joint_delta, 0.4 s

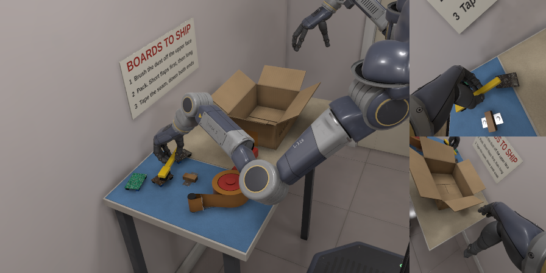R joints 85 64 -51 100 86 -98 -30, 402 -395 216, 0 0 -100, 82 57 0, 96, tips 15 -12 123, 21 106 124, 4 106 125, -13 107 122, -28 104 102. L joints 34 56 -63 73 27 -72 37, 642 224 64, 0 0 -100, -99 -17 0, 11, tips 15 -32 124, 21 -58 125, 4 -59 125, -13 -58 122, -28 -55 109. Torso joints 555. Base. Camera 15 971 788, 46 -69 -57, -86 -50 -9

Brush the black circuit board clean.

R498502501499500500501500 L681438462633573508330489t501485496i499509497m500503499r500502499l500500500 T499 B500500500
